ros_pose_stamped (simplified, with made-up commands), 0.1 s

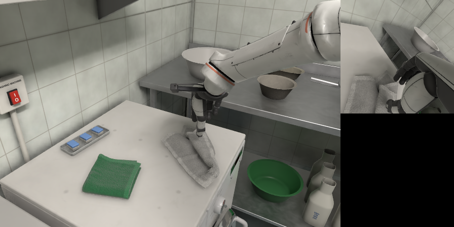R 704 111 79, 9 -2 -100, 98 -17 9, 57, tips 22 27 177, 30 106 178, 6 106 178, -17 107 173, -39 110 155. Camera -22 363 546, 85 -18 -49, -19 -98 2
pose: {position: {x: 0.7039, y: 0.1109, z: 0.0791}, orientation: {x: 0.765, y: 0.642, z: 0.028, w: 0.037}}
gripper: {position: 0.0574}
thumb: {thumb_x: 0.0216, thumb_y: 0.0271, thumb_z: 0.1767}
index: {index_x: 0.0301, index_y: 0.1058, index_z: 0.1782}
middle: {middle_x: 0.0057, middle_y: 0.1059, middle_z: 0.1777}
ring: {ring_x: -0.0174, ring_y: 0.1070, ring_z: 0.1725}
little: {little_x: -0.0391, little_y: 0.1095, little_z: 0.1547}

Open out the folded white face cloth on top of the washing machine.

pose: {position: {x: 0.7071, y: 0.1146, z: 0.0784}, orientation: {x: 0.765, y: 0.641, z: 0.035, w: 0.042}}
gripper: {position: 0.0580}
thumb: {thumb_x: 0.0217, thumb_y: 0.0265, thumb_z: 0.1768}
index: {index_x: 0.0300, index_y: 0.1057, index_z: 0.1787}
middle: {middle_x: 0.0057, middle_y: 0.1061, middle_z: 0.1777}
ring: {ring_x: -0.0175, ring_y: 0.1069, ring_z: 0.1725}
little: {little_x: -0.0391, little_y: 0.1093, little_z: 0.1548}
